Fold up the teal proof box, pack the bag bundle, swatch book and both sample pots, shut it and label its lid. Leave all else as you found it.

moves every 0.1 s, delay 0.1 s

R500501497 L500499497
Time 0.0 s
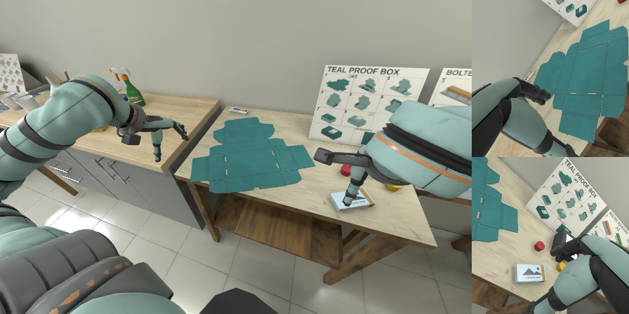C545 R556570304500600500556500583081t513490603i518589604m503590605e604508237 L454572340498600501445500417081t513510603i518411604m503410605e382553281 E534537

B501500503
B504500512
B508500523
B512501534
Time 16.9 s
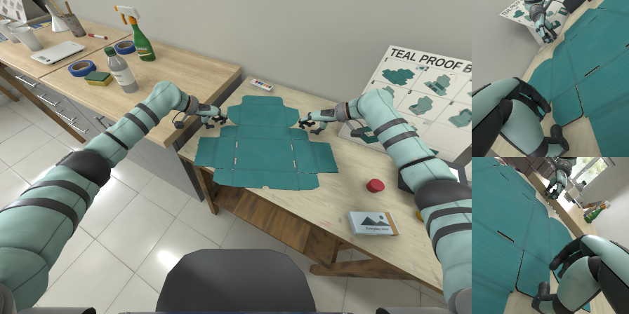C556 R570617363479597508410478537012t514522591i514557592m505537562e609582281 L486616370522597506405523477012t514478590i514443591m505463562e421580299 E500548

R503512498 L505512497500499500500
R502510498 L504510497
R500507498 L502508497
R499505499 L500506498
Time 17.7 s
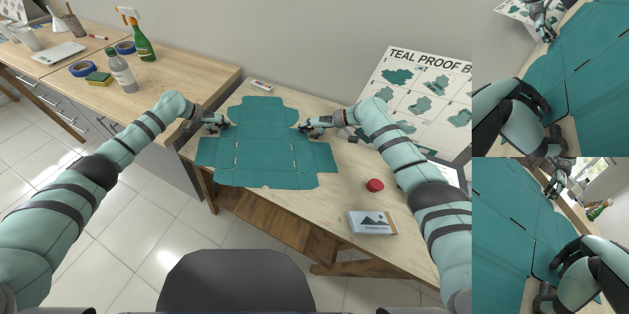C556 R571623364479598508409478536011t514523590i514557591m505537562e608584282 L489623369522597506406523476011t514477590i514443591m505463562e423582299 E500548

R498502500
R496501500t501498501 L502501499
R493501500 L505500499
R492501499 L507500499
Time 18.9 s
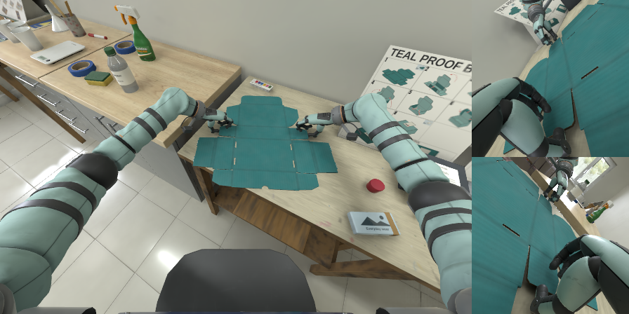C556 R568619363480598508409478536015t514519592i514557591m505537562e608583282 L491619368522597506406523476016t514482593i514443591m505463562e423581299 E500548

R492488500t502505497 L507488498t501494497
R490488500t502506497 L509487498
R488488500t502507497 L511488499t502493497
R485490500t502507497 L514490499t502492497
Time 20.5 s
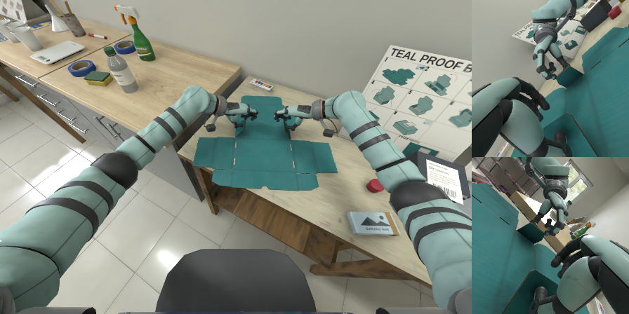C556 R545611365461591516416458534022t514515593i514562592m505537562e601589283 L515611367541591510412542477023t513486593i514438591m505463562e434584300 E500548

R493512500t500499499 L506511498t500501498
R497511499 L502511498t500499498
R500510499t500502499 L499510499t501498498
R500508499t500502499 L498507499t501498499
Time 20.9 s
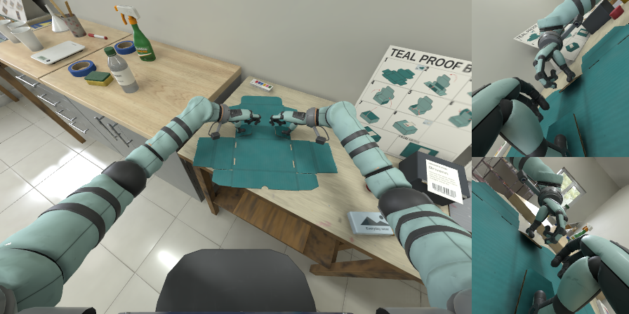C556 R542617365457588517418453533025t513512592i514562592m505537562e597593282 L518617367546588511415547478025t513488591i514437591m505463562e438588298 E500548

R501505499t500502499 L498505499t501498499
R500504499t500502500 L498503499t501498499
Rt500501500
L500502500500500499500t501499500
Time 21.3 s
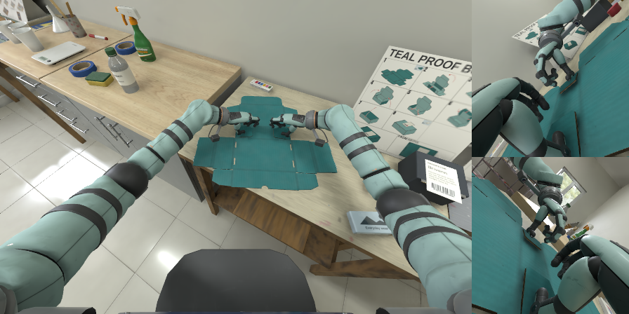C556 R543619366457589517418454533022t513515591i514562592m505537562e597593283 L517619368545588512414547478021t513484590i514437591m505463562e439589299 E500548

Rt501501500
hold
R500501500 L500500500500500500500
R502491500499500498500t501501499 L498491500499500503500
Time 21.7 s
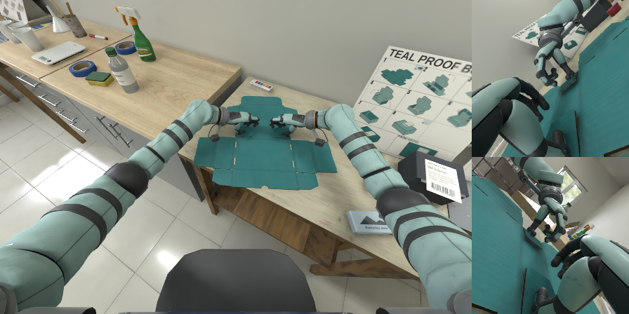C556 R543619366458589517417454533021t513516591i514562592m505537562e597593283 L517619368545589512414547478021t513484590i514437591m505463562e439588299 E500548

R504480500498500493500t501503500i500497500 L495479500498500507500t501497500i501503500e489482511
R508470498496500490500t500505500i500495500 L490470498497500510500t501495500i501505500
R514466494495500489500t500504500 L484466495497500512500
R522468484496500489500t500503500i500497500 L474468487497501511500i500503500
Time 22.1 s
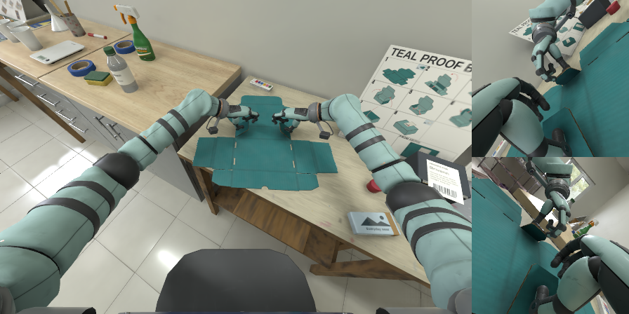C556 R546610365468594513413466535016t514519590i514559592m505537562e604584284 L514610367534594509409535476016t514481590i514441591m505463562e432579302 E500548

R530474474497500491500t500502500 L466475477497501510500i500502500
R530485464497499495500t500499500i500498499 L464485467498500506500t499501500i500502499
R527496456498499498500t500502499i501495498m500500498 L466495460i500501500
R522504452t500499500i500499500m500500501 L471505455t499500500i500502500
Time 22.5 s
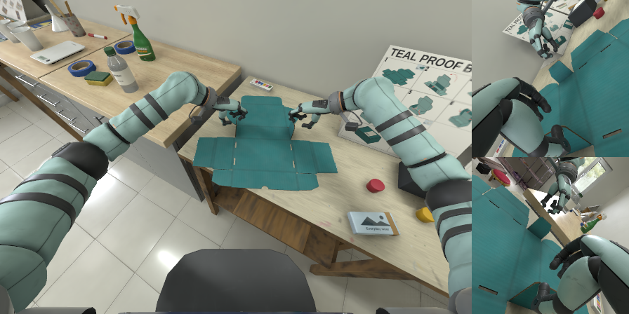C556 R557602355479597509410477537013t514521590i514557592m505537562e615578278 L501602358522597507406523475013t515479590i514443591m505463562e418575301 E500548

R518510451t500503499i500497499m500500499 L476510453499501500500t500495499i501505499m500500498
R514514451t500500501i499502501m500500501 L479515452t500499500i500501500m499500500
R511517452i500502501 L482518454i500498501m500500501
R508521458m500500501 L487521459t500501501m500500501
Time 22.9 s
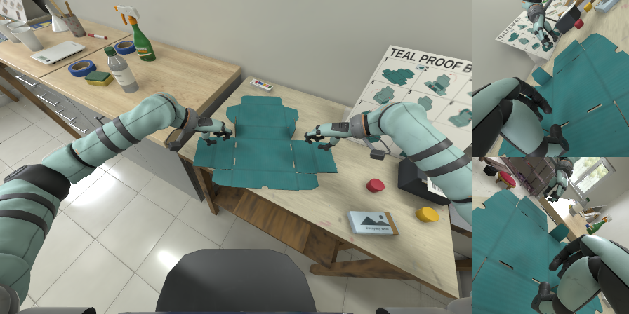C556 R566607332480598509410478537011t514522590i515555591m505537561e628579254 L489607336522597507406523475010t514477590i515446591m505463561e397580285 E500548

R505524466i500501500 L490524466
R503526474 L494525474
R501525481 L496524481
R500515489 L498515489
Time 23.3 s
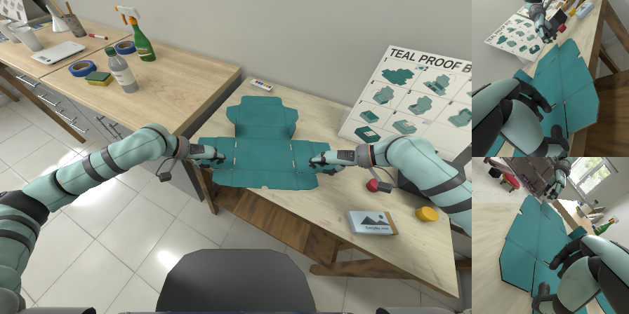C556 R568618318479597508410478536012t514522591i514557591m505537562e629583241 L486618323522597506406523476012t514478591i515443592m505463562e393586276 E500548

R500504496
hold
hold
R499501499 L499502499500500499500
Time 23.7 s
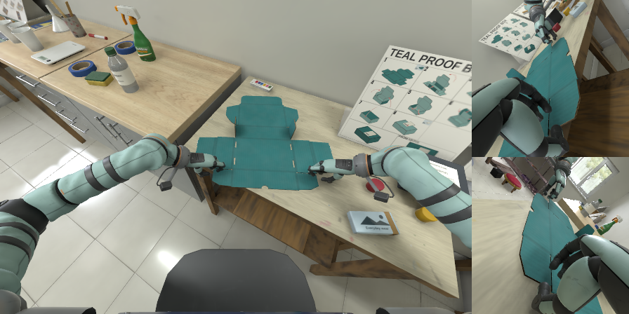C556 R568621317479597508410478536012t514522591i514557591m505537562e629583240 L485620321522597506406523476012t514478591i515443592m505463562e393586275 E500548

R498504499e496507500 L498504498501500498500
R497505499 L497505498501500498500
R497504499 L497505498501500498500
R497502499 L500503499
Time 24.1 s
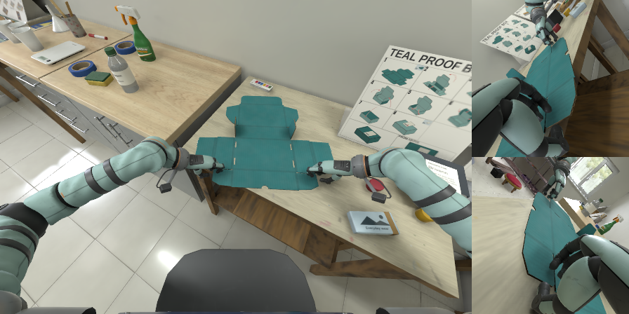C556 R568623317479597508410478536012t514522591i514557591m505537562e627585240 L485623321525597506406526476012t514478591i515443592m505463562e392588272 E500548

R496501499t501500500 L503500499
R495501500 L505499499
R494500500 L505499499
R494500500 L504498499
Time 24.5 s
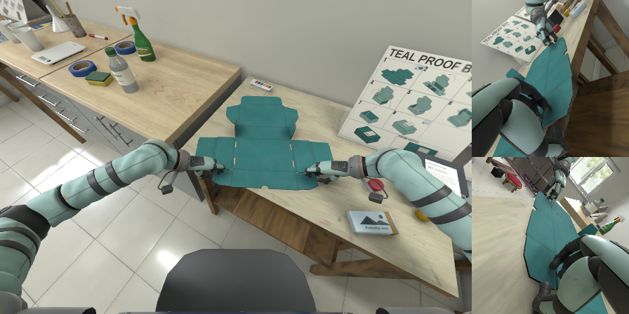C556 R566623317480598508409478536012t514522590i514557591m505537562e627586241 L486623321525597507406526476012t514478591i515443592m505463562e393589273 E500548

R494499499 L504497499
R496497499 L502495499499500502500
R497495499t502500501 L501492499499500503500
R498493499t502501500 L502492499t501499499
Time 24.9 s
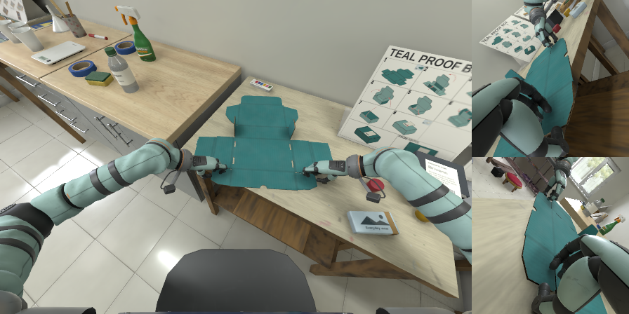C556 R565622317480598508409478536013t514521591i514557591m505537562e627586242 L487622321523597506406524476013t513479591i515443592m505463562e394588275 E500548

R498491499 L502492499
R497491499 L502491498
R496490499t501503498 L503491498t502498499
R494489499 L505490499
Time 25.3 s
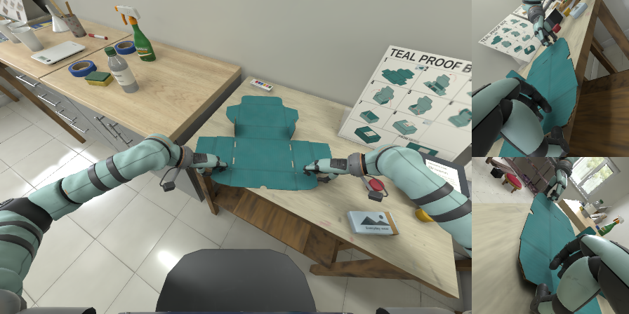C556 R564619317480598508409478536014t514520592i514557591m505537562e628584242 L488619321522597506406523476013t514479591i515443592m505463562e394586276 E500548

R492488499t501504498 L506489498
R490488499t502505498 L508488498
R489489500 L510489498t502497499
R486490500t503506498 L512490498
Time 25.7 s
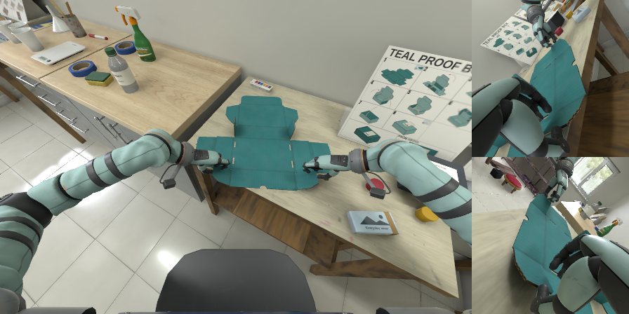C556 R563615317480598508409478536015t513519591i514557591m505537562e629582244 L489615321522597506406523476013t514479590i515443592m505463562e394585279 E500548

R484491500t503506498 L514491499
R482494501t503506499 L515494499t502497500
R483493501t501502500 L514493499
R484492499t499498501 L514493497t500501501
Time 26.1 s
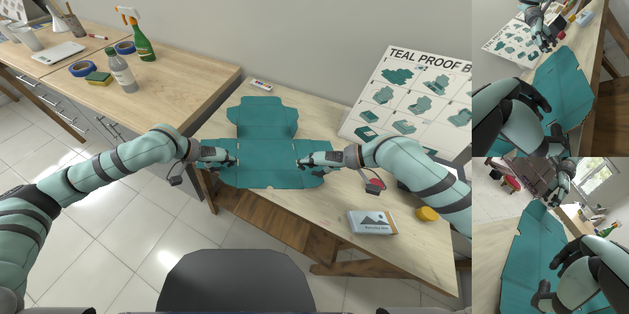C556 R556611317480598508409478536009t516525589i514557591m505537562e628581249 L496611320522597506406523476011t515476589i515443592m505463562e399584283 E500548

R484493499501500501500t498494501i499503500 L516494497t498505501i499497499
R482495500502500505500t498494501 L518495498501500496500
R480497501503500509500e488521499 L519497498502500491500
R479500501504500510500t499495501i499504500 L519500498503500488500t499505500i499496500
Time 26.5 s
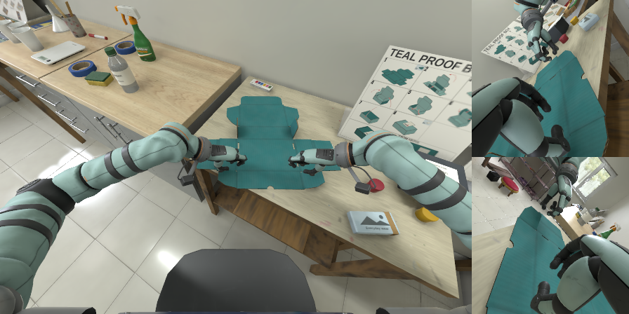C556 R548609318475596510411473536015t514520590i514559591m505537562e625586251 L504609320526596506407527476016t514480590i514441591m505463562e405588285 E500548

R480503500505500511500i500503500 L519503498504499488500
R484507500505500511500 L515507498504499489500t500503500
R488510499504500510500t500499500i500501500 L511510498503500490500i500499500e508522483
R491511499503500506500 L508511498502500493500
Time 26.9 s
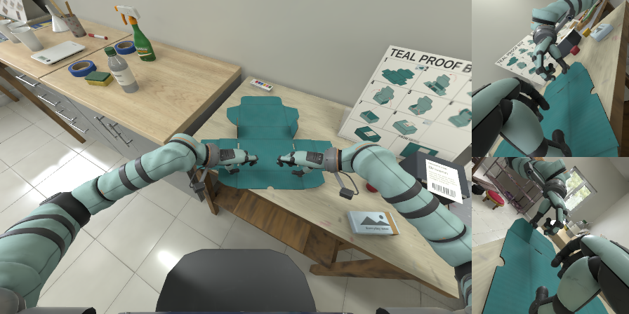C556 R540612319460590516416457533021t514516591i514562592m505537562e618596247 L512612320542590511413544477021t513484590i514437591m505463562e409597279 E500548

R494511499 L505511498
R497511499 L502511499500500500500
R499510499 L499511500
R501508499 L498508499
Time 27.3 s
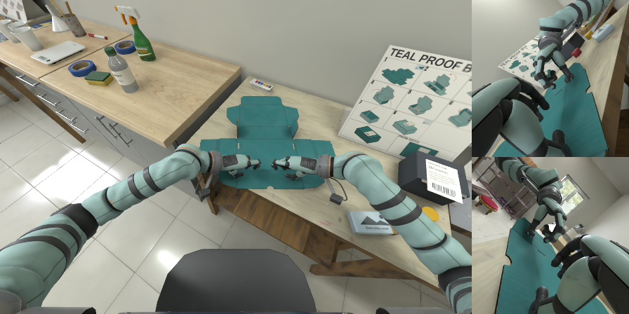C556 R538617319456588517418453532021t514516591i514563592m505537562e615600245 L514617320546588512415547478021t513484590i514437591m505463562e410600277 E500548

R501505499 L498505499
R500502499 L499503499
hold
hold
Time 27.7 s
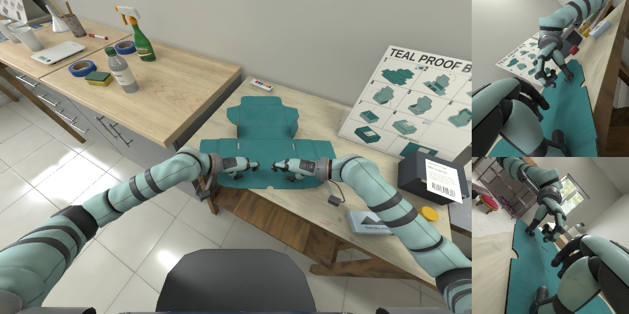C556 R539619319457588518418453532020t513517591i514563592m505537562e615600245 L514619320546588512415547478021t513483590i514437591m505463562e410601277 E500548

R500504500 L490492498498498505500t501498500i500503500
R500506500 L478485496497496511500t501496500i500505500
R499506499t500498500 L467488497497497511500
R499506499500500501500t500497500 L459495500497498508500t501497500i501504500
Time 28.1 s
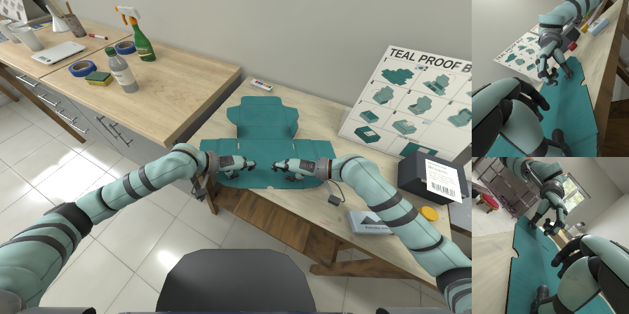C556 R539619319458589517417454533019t513518590i514563592m505537562e615600245 L507616319536593511411537474017t514481590i514441591m505463562e404595278 E500548

R499506500 L459500501498500506500t500498500i500502500
Rt501496501 L464505501498500506500t500501500e476484489
Rt501495501 L476511500498500505500t500498499i501504499m500500498e486494490
L488514500t500500501i500500501m500500501
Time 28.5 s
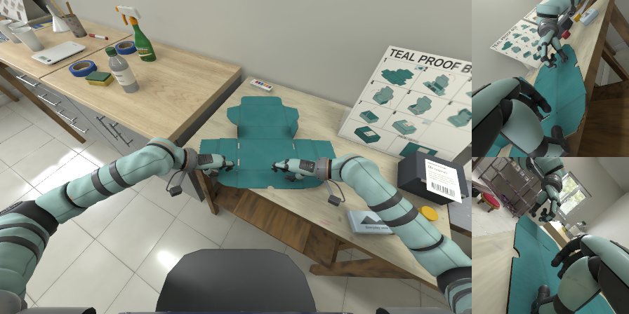C556 R539620319458589517417455533019t513518590i514563592m505537562e616600246 L492617319528596509409529472013t514479590i514443591m505463562e395589275 E500548

Rt502495501 L497513500t500497499i500503499m500500499
L501510500500500501500t500500501i499498501m500500501
Rt502494501 L505505500i500499500
L508501500
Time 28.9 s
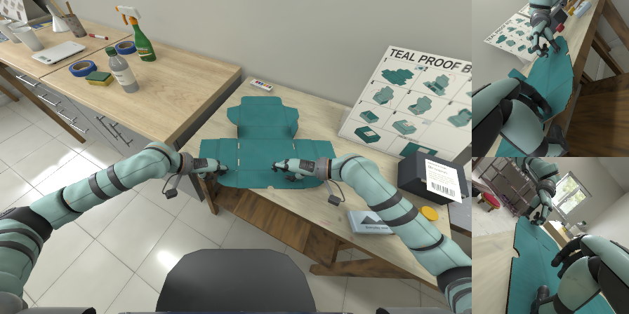C556 R539619319458589517417455533019t513518590i514563592m505537562e616600246 L489623319525596508408527472011t514478590i514444591m505463562e395591273 E500548

L510499500i500499500
Rt502494501 L509498499
L505495500499500502500
Rt502493501 L502492500499500503500
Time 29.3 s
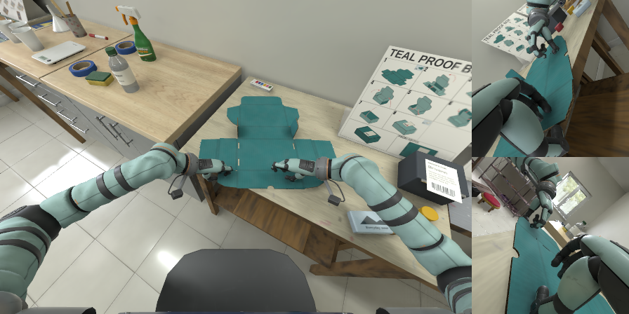C556 R539619319458589517417455533020t513517590i514563592m505537562e616600246 L492623319525597508408526472013t514478591i514443591m505463562e397591275 E500548

L502492500
L502493500500500501500
L502492500t501499499
L503491499
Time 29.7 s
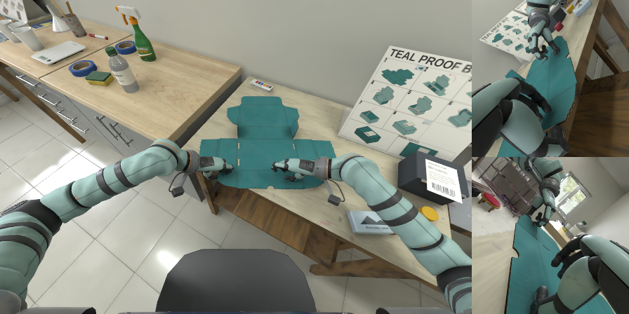C556 R539619319458589517417455533020t514517591i514563592m505537562e616600246 L492620319522597507407523472013t514478591i514443591m505463562e397589277 E500548

L505490499
Rt502493500 L506489500
L507488500
Rt503493500 L509488500t500499500
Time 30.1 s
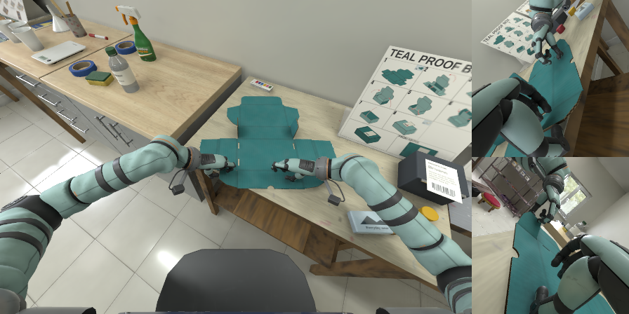C556 R539619319458589517417455533020t513517590i514563592m505537562e616600246 L494616319522597507407523472012t515478590i514443591m505463562e398588280 E500548

L511489499
Rt502493500 L512489499
L514490499
Rt503493500 L515492499
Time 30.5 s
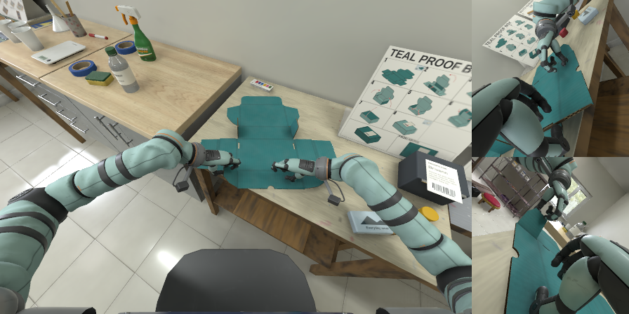C556 R539619319458589517417455533021t514516590i514563592m505537562e616600246 L498612319522597507407523472012t514478590i514443591m505463562e401587282 E500548

Rt503492500 L516494499
Rt503491500 L517495500500500499500t499502500i499497500
Rt503490500 L519496500501500496500t499503500
L521497500503500492500
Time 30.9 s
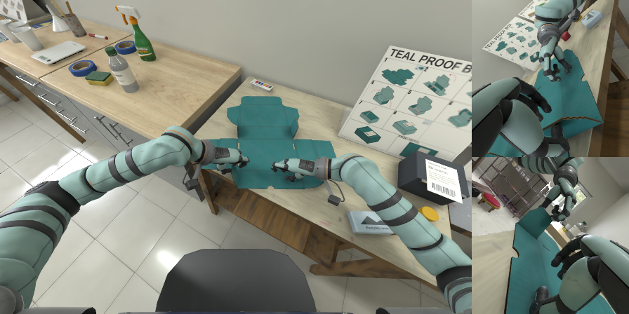C556 R539619319458589517417455533021t514516590i514563592m505537562e616600246 L505609319523597507407524472014t514479590i514442592m505463562e407589287 E500548

L521500499504500489500t500506501i500496500e513522488
L520504499504500488500t500506500e513525484
L517508499504500489500
Rt502491499 L513511499503500490500
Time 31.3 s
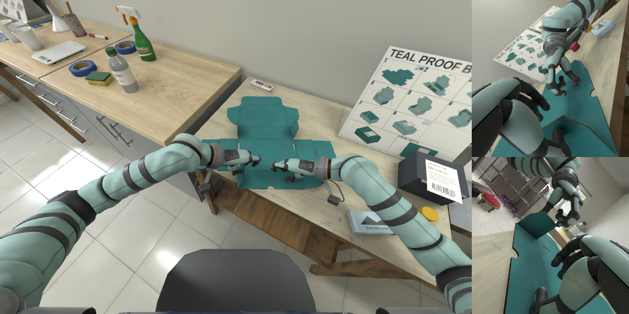C556 R539619319458589517417455533022t514515591i514563592m505537562e616600246 L515610319539591512412540474022t513485591i514438592m505463562e413598281 E500548

L510511499502499494500
L507512499
L504512499t500499500
L501511500500500500500
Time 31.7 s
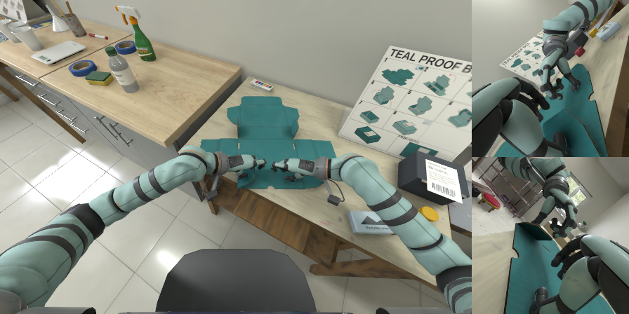C556 R539619319458589517417455533021t514515591i514563592m505537562e616600246 L518616319545588514416547474023t513486590i514437592m505463562e415602277 E500548

L500508500t500499500
L499506500
Lt500499501
hold
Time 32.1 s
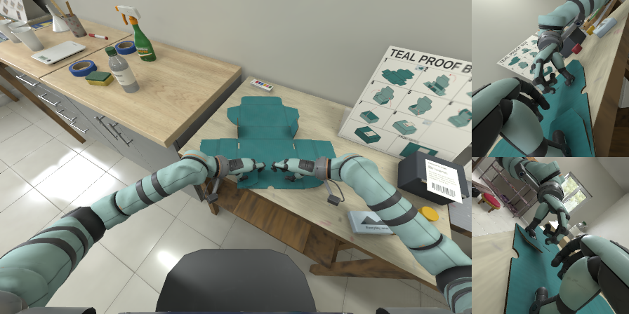C556 R539619319458589517417455533021t513515591i514563592m505537562e616600246 L518619319545588514416547474021t514484590i514437592m505463562e414603276 E500548

hold
R508498499499500500500t501498500i500497500 L501505500
R516490499499499498500t501503500i501495500 L502507500t499502500
R526486500498497496500t500509500 L502508500
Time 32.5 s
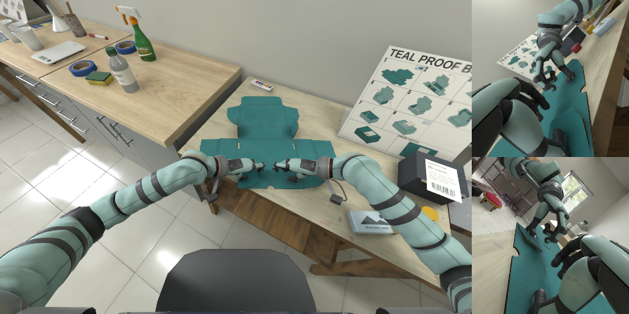C556 R541618319460590516416457533024t515512591i514561592m505537562e617599246 L517619319545588514416547474020t514483591i514437592m505463562e414603277 E500548

R535488500497497492500t499502500i500498500
R541493500497498492500t499503499i500495499m500500498e518476496
R544498500497499493500t500501500i500499500m500500501e515480491
R543503500497500493500t500503500m500500501 Lt500502501
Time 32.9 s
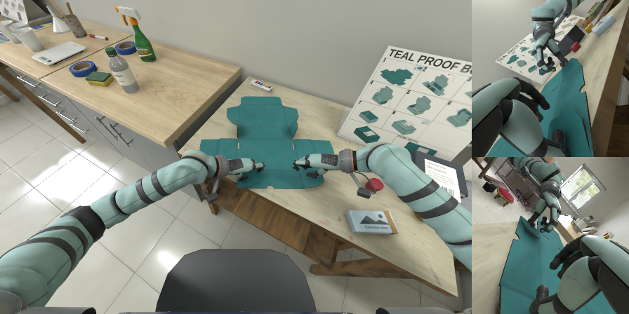C556 R559615319470595511410468531015t514519590i514556591m505537561e626587245 L517619319543589514415546473020t513483590i514437592m505463562e414602277 E500548

R539506500497500493500t500501500i500499500m500500501 Lt500503501
R526511500498500494500t501504498i501495498m500500498
R513515500499500495500t500501500i500499500m500500499
R504515500t501501500i500502500m500500501
